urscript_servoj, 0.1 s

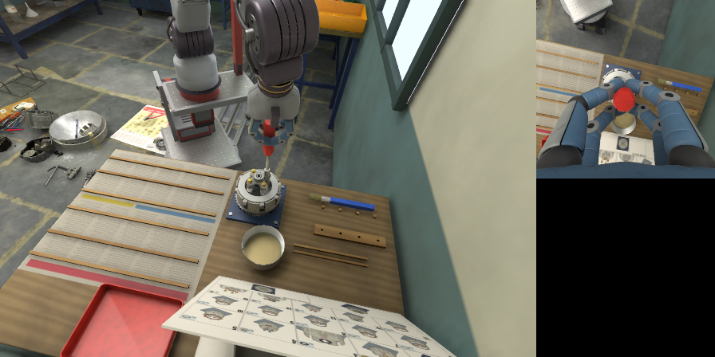R joints 0 31 80 7 84 -69, 841 32 255, -26 12 -96, 38 92 2, 0, tips 20 -9 144, 18 7 145, -18 5 144, -18 -3 143. Torso joints 391. Camera 1223 -175 626, -56 31 -77, 43 90 5
servoj([-0.0013, 0.5371, 1.4042, 0.1254, 1.4656, -1.2111])
rq_move(255)
set_thumb([0.020, -0.009, 0.144])
set_index([0.018, 0.007, 0.145])
set_middle([-0.018, 0.005, 0.144])
set_ring([-0.018, -0.003, 0.143])
set_torso([0.391])

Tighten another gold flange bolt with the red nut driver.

servoj([0.0110, 0.5425, 1.3974, 0.1557, 1.4950, -1.1398])
set_thumb([0.018, 0.018, 0.127])
set_index([0.018, -0.031, 0.115])
set_middle([-0.018, -0.033, 0.115])
set_ring([-0.018, 0.032, 0.115])
